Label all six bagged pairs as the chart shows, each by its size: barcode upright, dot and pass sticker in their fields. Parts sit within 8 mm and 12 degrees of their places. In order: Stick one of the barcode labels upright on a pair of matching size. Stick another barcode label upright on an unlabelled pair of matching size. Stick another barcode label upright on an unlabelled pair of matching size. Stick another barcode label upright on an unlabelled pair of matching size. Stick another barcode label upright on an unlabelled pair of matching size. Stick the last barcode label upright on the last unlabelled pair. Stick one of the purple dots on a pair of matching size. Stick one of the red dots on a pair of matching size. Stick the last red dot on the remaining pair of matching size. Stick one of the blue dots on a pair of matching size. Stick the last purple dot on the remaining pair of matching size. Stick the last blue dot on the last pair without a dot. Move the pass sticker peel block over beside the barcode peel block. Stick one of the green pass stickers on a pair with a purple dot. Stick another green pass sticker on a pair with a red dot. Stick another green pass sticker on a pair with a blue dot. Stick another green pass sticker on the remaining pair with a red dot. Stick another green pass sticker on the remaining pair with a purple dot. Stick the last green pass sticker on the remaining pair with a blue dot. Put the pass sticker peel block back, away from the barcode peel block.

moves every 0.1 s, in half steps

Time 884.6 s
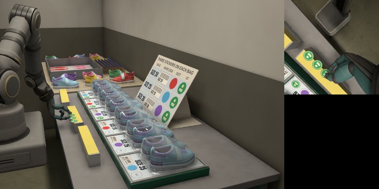C517 R417614551585542533461591485002t513529604i513550605m506537562e400507499

R506486501
R502480500
R504474497498500502500
R515466490497500509500
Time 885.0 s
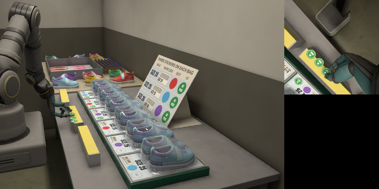C517 R418611551584543533460590485002t513529604i513551605m506537562e401505497

R529460479494500515500
R553462465490500524500
R575468449486498529500
R599476435485498535500
